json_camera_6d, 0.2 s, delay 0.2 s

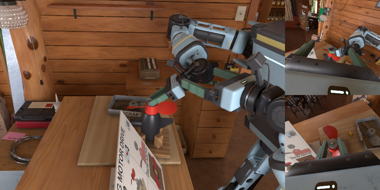R 42 18 836, -80 49 35, 8 -49 87, 33. L 153 -44 552, -59 -35 73, 81 -29 51, 110. Camera 658, 3 -87 -49
{"right": {"position": [0.042, 0.018, 0.836], "rotation": [-0.591, -0.723, -0.358, 0.076, -0.492, 0.867], "gripper": 0.033}, "left": {"position": [0.153, -0.044, 0.552], "rotation": [-0.030, -0.889, -0.457, 0.808, -0.291, 0.513], "gripper": 0.110}}

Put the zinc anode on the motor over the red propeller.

{"right": {"position": [0.042, 0.018, 0.836], "rotation": [-0.591, -0.723, -0.357, 0.077, -0.492, 0.868], "gripper": 0.056}, "left": {"position": [0.154, -0.045, 0.552], "rotation": [-0.028, -0.889, -0.457, 0.808, -0.290, 0.514], "gripper": 0.110}}
